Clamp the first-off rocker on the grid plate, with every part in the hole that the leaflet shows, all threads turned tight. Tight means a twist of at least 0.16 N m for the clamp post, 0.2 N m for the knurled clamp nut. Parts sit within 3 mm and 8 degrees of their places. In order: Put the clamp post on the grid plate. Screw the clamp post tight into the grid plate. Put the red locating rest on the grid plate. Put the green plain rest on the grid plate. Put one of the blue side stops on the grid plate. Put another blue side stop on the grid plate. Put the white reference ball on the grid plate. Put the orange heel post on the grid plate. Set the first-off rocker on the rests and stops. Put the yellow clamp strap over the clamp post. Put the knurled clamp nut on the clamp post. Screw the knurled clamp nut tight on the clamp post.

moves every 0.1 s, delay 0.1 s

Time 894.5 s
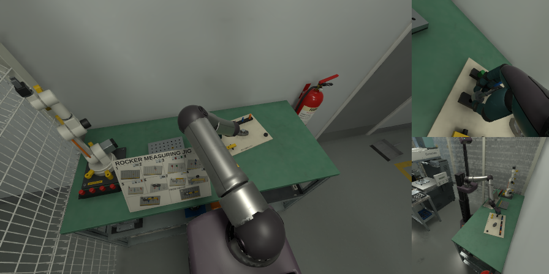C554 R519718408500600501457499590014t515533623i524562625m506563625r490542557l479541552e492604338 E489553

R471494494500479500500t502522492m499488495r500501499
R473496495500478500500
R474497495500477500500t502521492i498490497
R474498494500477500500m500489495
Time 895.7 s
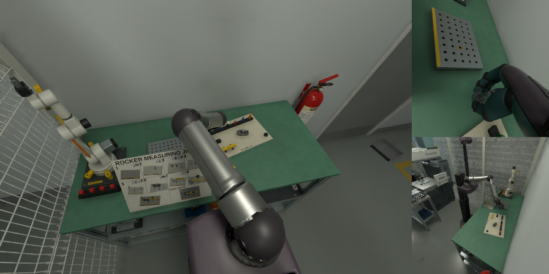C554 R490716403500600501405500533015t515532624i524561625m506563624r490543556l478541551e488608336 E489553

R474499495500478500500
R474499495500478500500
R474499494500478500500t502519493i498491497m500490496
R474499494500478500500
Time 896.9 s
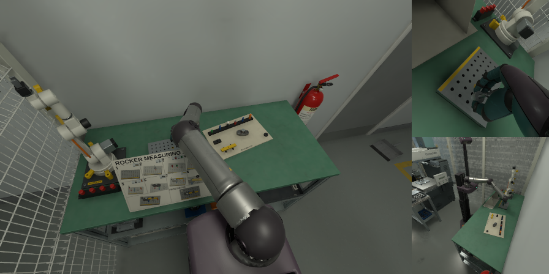C554 R460716398500600501411500454015t515532623i524561624m506563624r490543556l478541551e487623336 E489553

R476505495500494501500
R487504496
R494502498t502524491i498488496m499487495
Rt502523492i498490496m499488495
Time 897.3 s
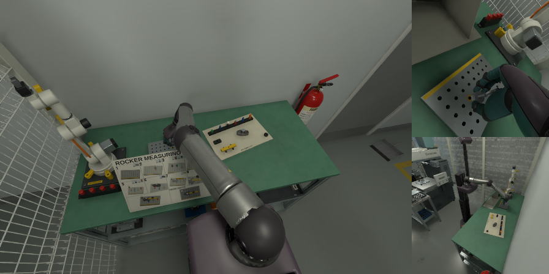C554 R452718396500600501415500447014t515532624i524561625m506563624r490543556l478541551e487627336 E489553

R501499499500500500500t502521493i498491497m500489496
Rt502519494m500490496
R501500499t502517494i498492497m500491496
R500505498t502516495i499493498
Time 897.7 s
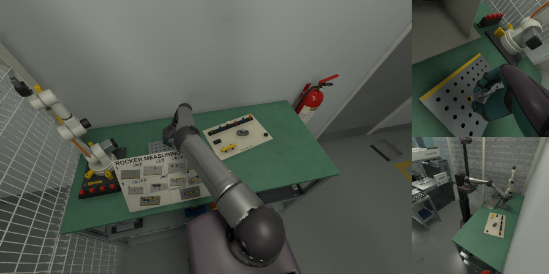C554 R452718396500600501415500447015t515532624i524561625m506563625r490543556l478541551e487628336 E489553

R499511497t501514496i499494498m500492497
R499513496t501515496i499493498
R500511497t501516495
R501507498
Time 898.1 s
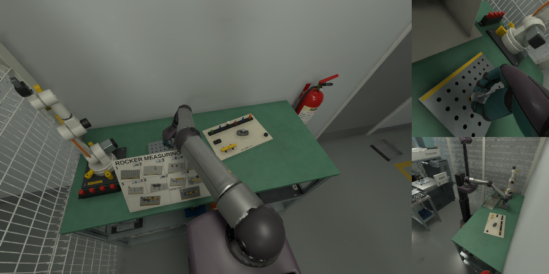C554 R451722396500600501415500447015t515532624i524561625m506563625r490543556l478541551e488631336 E489553

R501505499t501514496
R501503499t501513496i499494498
Rm499493497
hold
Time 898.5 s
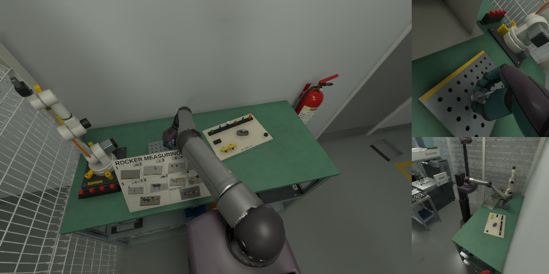C554 R451724396500600501415500447015t515532624i524561625m506563625r490543556l478541551e489633336 E489553

hold
Rm500493497
hold
R502500499t501514496m500492497
R502501499499500499500
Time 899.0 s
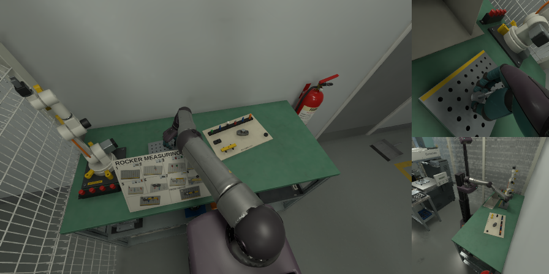C554 R451724396500600501415500447015t515532624i524562625m506563625r490543556l478541551e489633336 E489553

R502502500499504499500
R502501500499511500500
R502500500500524500500
R502499499500539500500
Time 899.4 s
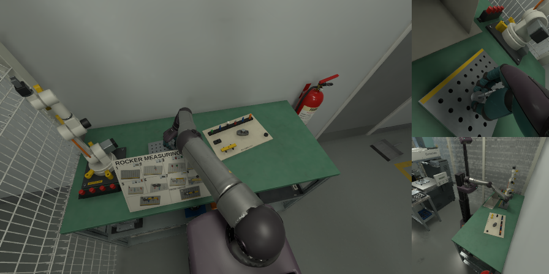C554 R451725396500600499409500458015t516532624i524562625m506563625r490543556l478541551e487631335 E489553

R502499499501550500500t501512496m500492497
R502499498501556500500e466459474
R502499498500559499500
R502499498500560499500
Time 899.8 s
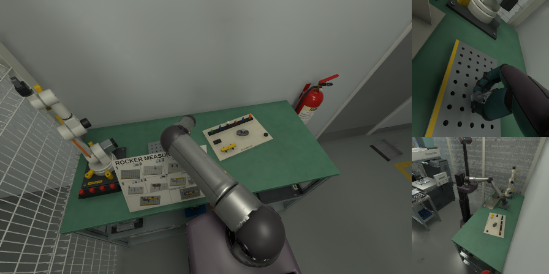C554 R451725396500600500402500520016t516532624i524562625m506563625r490543556l478541551e476616327 E489553

R502499498500559499500t500515495i498492497
R502499498501558499500t500516495m500492496e475479469
R502499498501551499500t500508498i499496499m500496498
R503499498501539499500t501500500i501500500m500500501
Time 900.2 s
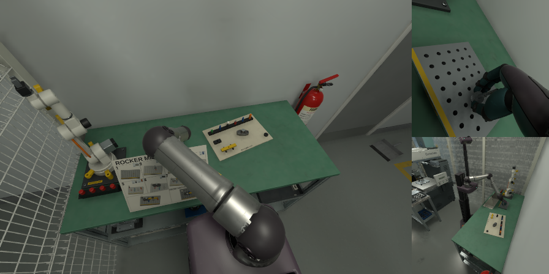C554 R451725395500600500437500578016t516532624i523562625m507563625r490543556l478541551e468608317 E489553

R503499499500525500500t501497500i501502500m500502500
R503499499500513500500t501495500i500504500m500503500
Rt499493500i499506500m500506499r500499502l500499501
Ri499506500r500497503l501497503
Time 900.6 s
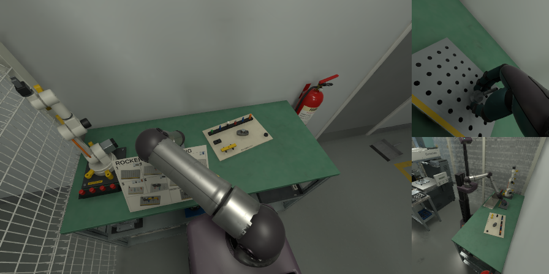C554 R452725395500600500457500590025t517527624i524567625m507567625r490542556l478541551e466606315 E489553

R500499499500492500500i499505500m500503500r500498506l500498505e499505500
R500498499500479500500t499499500i500501500r500499504
R501497500500463500500l500500502
R502497500500450500500r500500502l500501503
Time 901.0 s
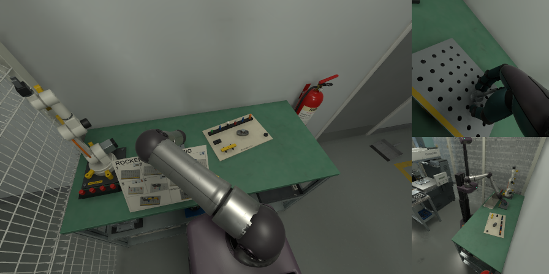C554 R452725396501600500439501579031t515524624i524570625m507570625r490540561l478539556e467608317 E489553

R502498500500446501500r500500502e521518526
R503499499500449501500r500500502
R502500504495462503500t500503500i500499500m500499500r500500503l501499502
R503499514486478506500t500508498i500497499m499497499r500500501l501499500
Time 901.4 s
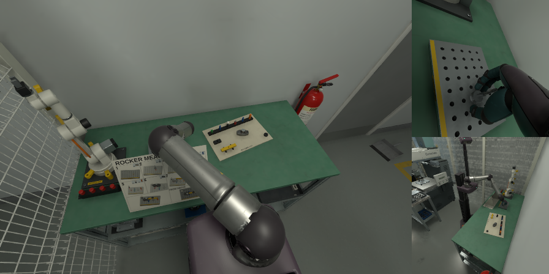C554 R451725396500600499405500532030t515524624i524570625m507570625r490540564l478540559e474614325 E489553

R505500517483491505500t499500500i500499500m500499500r500500502l501500501
R506500512487498503500t500498500l500500501
Ri500501501m500501501l500500501
hold
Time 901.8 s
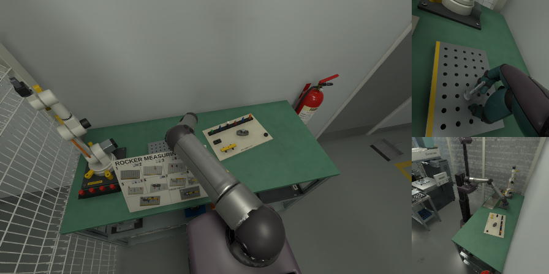C554 R452725399497599483403501524029t515525624i524569625m506569625r490540566l478539560e483623333 E489553

R501499499500500501500
hold
hold
R490499500
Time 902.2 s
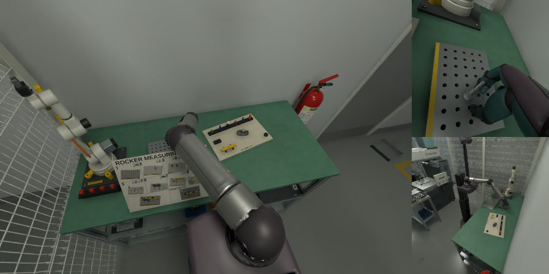C554 R452725400496598483403500524029t515525624i524569626m506569625r490540566l478539560e484623334 E489553

R481500500500500501500
R484500497
R497500494
R503498489
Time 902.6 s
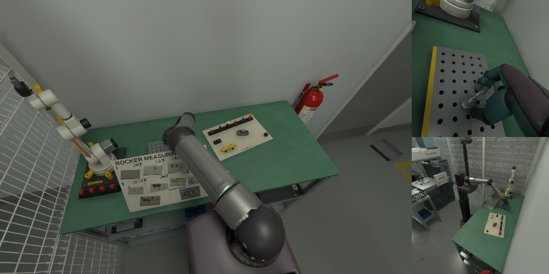C554 R448725400496598483403500524032t513522624i524569626m506569625r490540566l478539560e483624333 E489553

R504499486t503503500
R500499485
R495499487t505504501
R490498491t505505500
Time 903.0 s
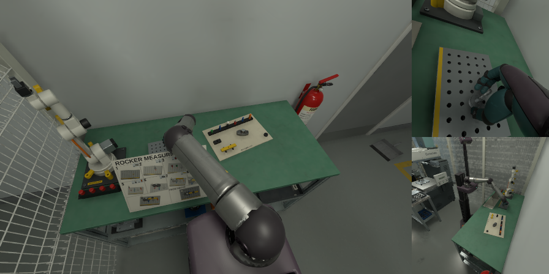C554 R448725396495598483403500524033t512521625i524569626m506569625r490540566l478539560e480621331 E489553

R491498492t505506500
R509498488t504508499
R528499483t502509499
R528499488t500506499
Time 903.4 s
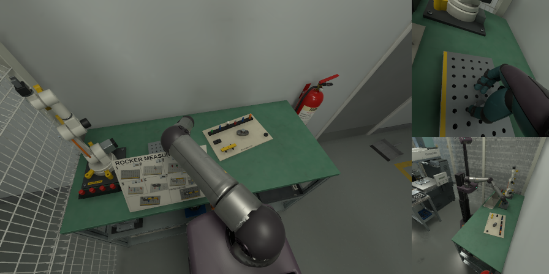C554 R450725392495598483403500524028t518526625i524569626m506569625r490540566l478539560e479618330 E489553

R514498498t498499500
R503499508t497497500
R503500514
R505499516m499495498
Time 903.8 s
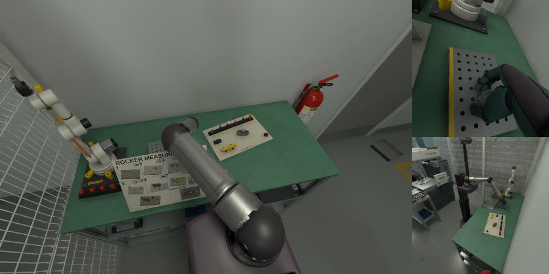C554 R453725393495598483403499524031t515525624i524569626m507573626r490540566l478539560e480618331 E489553

R506499515m499494498
R507499514m499493498
R509499513m500494498
R513500510i499497499
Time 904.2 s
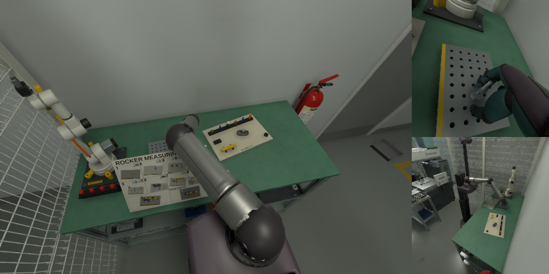C554 R454725398495598483403499524030t515525624i525574626m506567624r490540566l478539560e483621333 E489553

R513500507m500501501
R502500504i498492498m500503501
R488499503i498489498
R476499502i499489498
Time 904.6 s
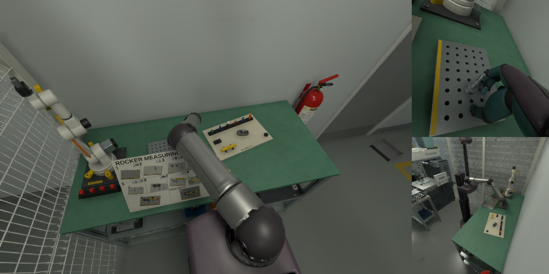C554 R454725400495598483403499525030t515525624i523571625m506569625r490540566l478539560e484623334 E489553

R472498501i500493499
R483499497i501501500
R496499494i501503501
R504499490i500504501
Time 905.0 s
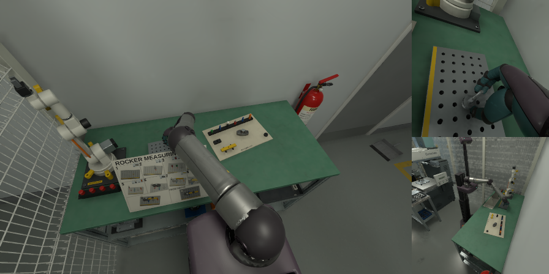C554 R448725399495598483403500524030t513523625i524567625m506569625r490540566l478539560e483624333 E489553

R504499487i500502501
R500499485t504502500
R495499486t505502500
R490499489t506503500
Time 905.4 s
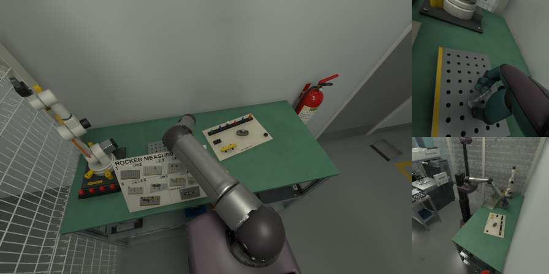C554 R448725396495598483403500524033t512521625i524569626m506569625r490540566l478539560e480621331 E489553

R491499492t506505500
R509499488t505507499
R528499484t502508499
R528499488t500505499
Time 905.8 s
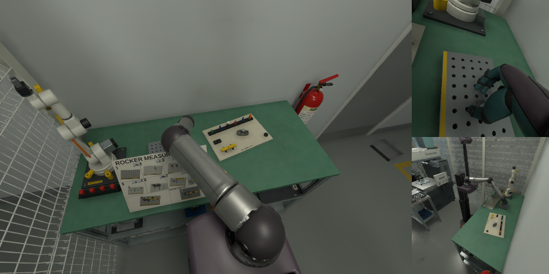C554 R450725392495598483403500524028t518526624i524569626m506569625r490540566l478539560e479618330 E489553

R514498498t498500500
R504499508t497498500
R503500513m500494499
R504499515m500494499
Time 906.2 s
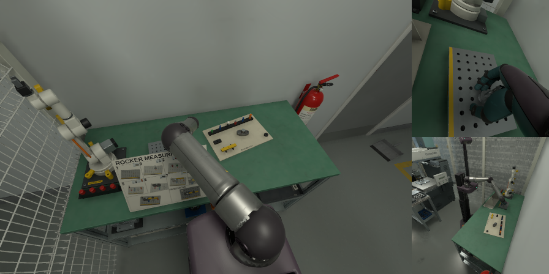C554 R453725393495598483403499524031t516525624i524569626m507573626r490540566l478539560e480618331 E489553

R506500514m500493499
R507499514m499493498
R509499513m499493498
R513499511
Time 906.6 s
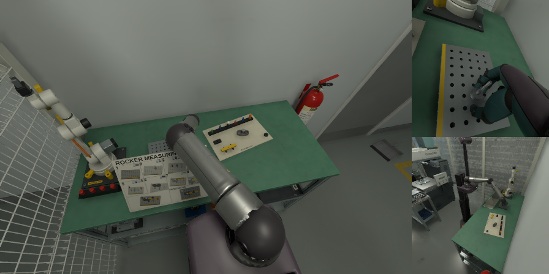C554 R454725398495598483403499524030t515525624i525574626m506567625r490540566l478539560e483621334 E489553

R513500507i499494499m500501500
R502500504m500503501
R489500502i498490498m500504501
R486499500i498489497
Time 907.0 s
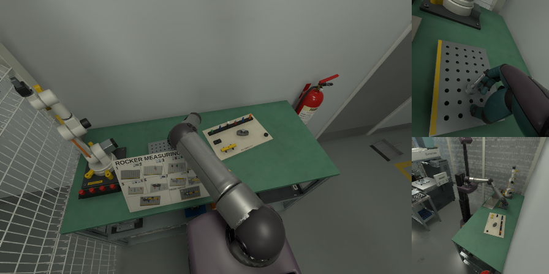C554 R455725400495598483403499525030t515525624i524571626m506568625r490540566l478539560e485623334 E489553

Ri499492498
Ri501500500
Ri501503501
Ri501504501
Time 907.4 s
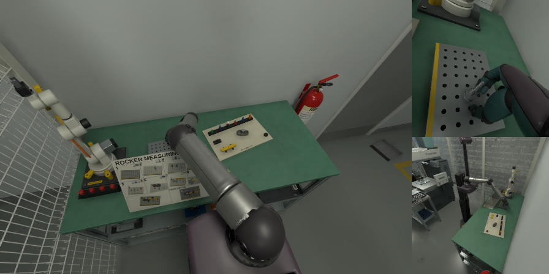C554 R452725400495598483403500524028t515525624i524566624m506569625r490540566l478539560e484623334 E489553

R499500500i500503501
R490500500
R482501500
R486501497
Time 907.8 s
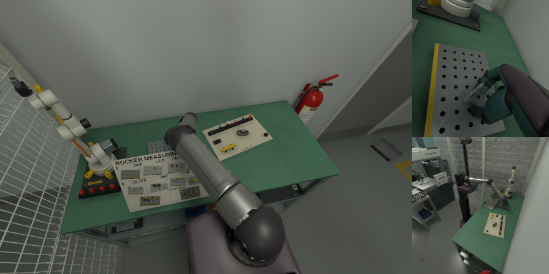C554 R449725400495598483403500524030t515525624i524569625m506569625r490540566l478539560e483624334 E489553

R497500494
R503499490500500500500
R503499486
R500499485t504503500
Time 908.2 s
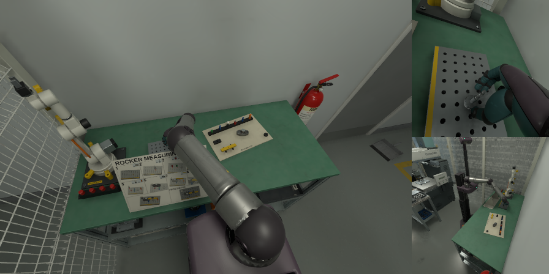C554 R448726398496598483403500524031t511523624i524569625m506569625r490540566l478539560e482623332 E489553

R496499485t506503500
R490499489t507504500
R490499492
R509499488t504507500
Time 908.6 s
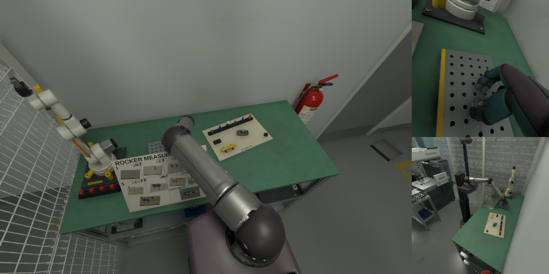C554 R446726394496598483403500524035t517520625i524569625m506569625r490540566l478539560e479621330 E489553

R528498484t502509499
R528498488t500505499
R513498498t498500500
R503500508t497497500
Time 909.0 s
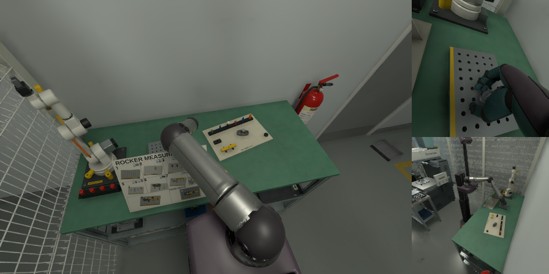C554 R453725391495598483403500524029t518527624i524569625m506574626r490540566l478539560e479617330 E489553

R502500513m500495499
R505500514m500494499
R506499514t499499500m500494498
R507499514m500493498
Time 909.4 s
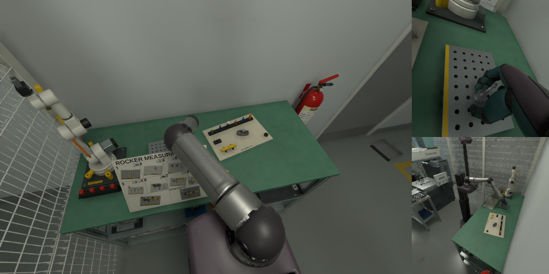C554 R453726395496598483403500524031t515525624i524570626m507572626r490540566l478539560e482620332 E489553

R509499513
R512499510m500496499
R513499507i499495499m500501500
R502499504i499492499m500503501
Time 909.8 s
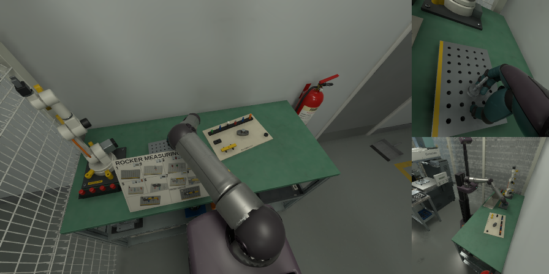C554 R456725399495598483403500524032t515524624i524576626m507566624r490540566l478539560e485622334 E489553

R488500502i499490498
R475500501i499489498
R472499500
R483499498i500500501
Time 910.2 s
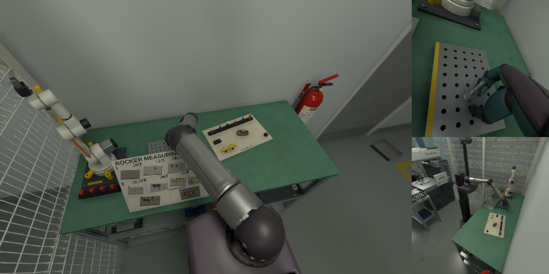C554 R449726400496598483403500524028t515524624i523565624m507569625r490540566l478539560e484625334 E489553

R497499494i500503501
R504498490t501503500i500504501
R503499487
R500499486t504503500
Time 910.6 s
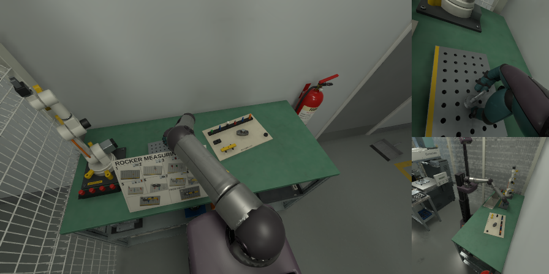C554 R449726398496598483403500524031t511523624i523569625m507569625r490540566l478539560e482623332 E489553

R495499486t505503500
R491499489t506504500
R491499491t506505500
R509499488t505508499
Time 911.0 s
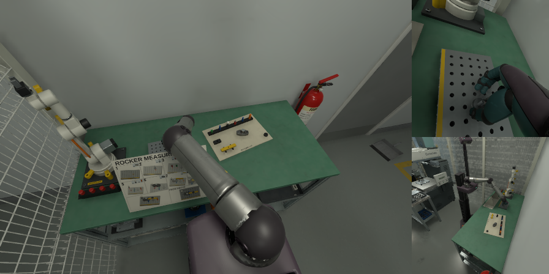C554 R447726394496598483403500524034t516520625i523569626m507569625r490540566l478539560e479621330 E489553

R527499484t503509499
R527499489t500505499e498491500
R514498498t498499500
R504499508t497497500
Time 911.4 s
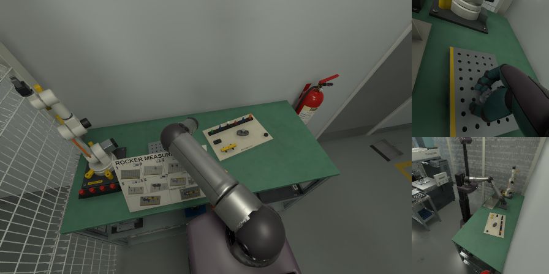C554 R453725391495598483403500524029t518527624i523569626m507573626r490540566l478539560e479617330 E489553

R503500513m499495499
R504500515
R505500514m499494498
R507499514m499493498
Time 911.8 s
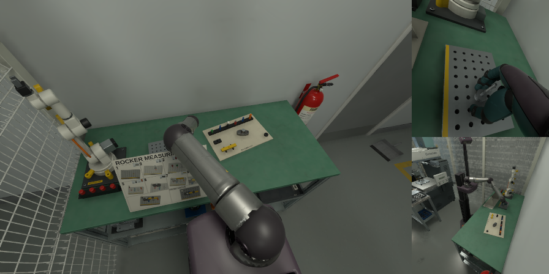C554 R453725395495598483403500524031t515525624i524570626m506572626r490540566l478539560e481621332 E489553

R509499513
R513499510i500497499m500496499
R513499507m500501500
R501499504i499492499m500503501
